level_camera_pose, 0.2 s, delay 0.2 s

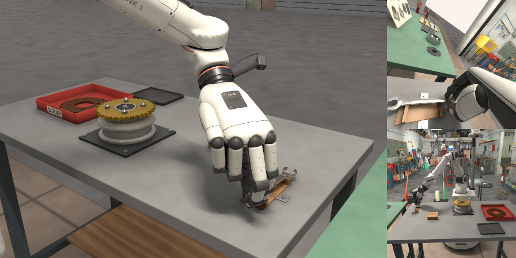R 97 367 585, 6 99 -8, 33 -10 -94, 7, tips 20 57 174, 35 82 179, 8 89 179, -14 61 79, -31 60 72. Base. Camera 409, -1 39 92, 100 1 0
R524592396506599492533490406007t500500500i500500500m500500500r500500500l500500500 B500500500

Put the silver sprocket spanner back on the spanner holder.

R524595396506599492532490406000t505525489i496486495m500485494l501500501
